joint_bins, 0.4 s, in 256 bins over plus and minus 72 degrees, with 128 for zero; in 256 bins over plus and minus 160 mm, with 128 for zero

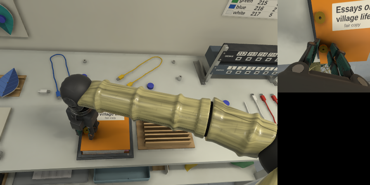R joints 94 7 78 116 89 78 89, 478 207 879, 0 0 -100, 33 -94 0, 35. Torso joints 634. Camera 306 -67 1522, 53 29 -80, 60 -79 11

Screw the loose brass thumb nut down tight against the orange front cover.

127 128 127 128 127 127 49 80 135
